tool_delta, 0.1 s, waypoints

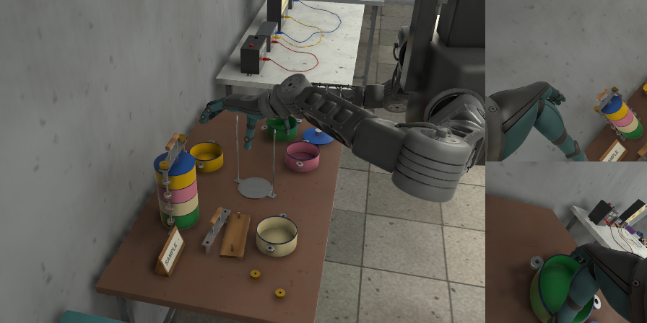R 143 1078 1772, 0 100 0, -35 0 94, 96, tips 16 -21 118, 21 112 119, 4 113 121, -13 110 120. L -41 650 1042, -41 91 11, 79 41 -46, 96, tips 15 12 123, 21 -106 124, 4 -106 125, -13 -107 122. Base. Camera 1125, -1 58 81, 100 1 0

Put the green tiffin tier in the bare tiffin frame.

R500500500499500501500t500538507i499478506m501485503r500492502 L500500500500500500500t500500500 B500500500
